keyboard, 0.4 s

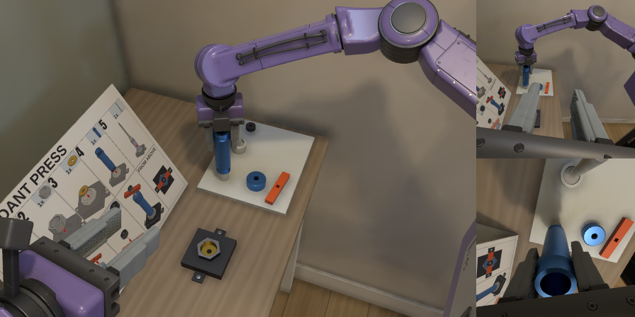R -41 736 708, 0 100 0, 100 0 9, 41. L -122 431 278, 46 31 84, 88 0 -48, 42. Base. Camera 871, 0 74 67, 100 1 0

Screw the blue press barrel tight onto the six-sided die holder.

R> a8 r15 s66 q40 x6
